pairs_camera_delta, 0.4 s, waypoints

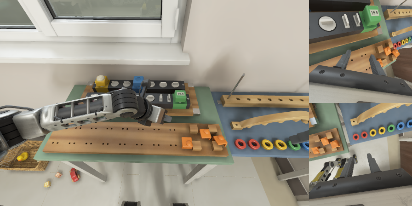R 397 96 350, 1 48 88, 100 1 -2, 40. L 27 52 518, 49 25 83, 80 24 -55, 56. Base. Head 2 52. Camera 540, 0 -62 -78

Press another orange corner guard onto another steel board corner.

R: position x=+0 y=+1 z=+0 | L: position x=+97 y=+23 z=-9 rotation rx=+11.2 ry=+18.0 rz=+22.7 | base forward=+0 left=+0 turn_left=+0.0
